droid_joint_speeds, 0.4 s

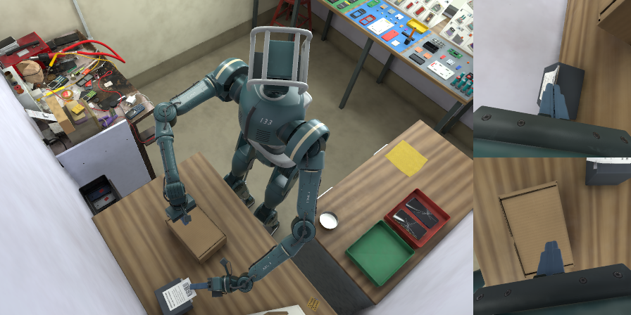R joints 89 7 -103 69 96 -65 -28, 530 48 174, 7 21 -97, 100 -2 7, 0. L joints 45 37 -65 48 -8 32 -20, 660 249 88, 74 -63 -23, -26 6 -97, 0. Torso joints 475. Base. Camera 733 535 1503, -36 -37 -86, -74 68 2

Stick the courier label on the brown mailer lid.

[0.00, 0.00, 0.00, -0.01, 0.00, 0.00, -0.01, 1.00, -0.08, 0.58, -0.01, 1.08, 0.01, -0.54, 0.22, 1.00, 0.000, 0.000, 0.000, 0.000]
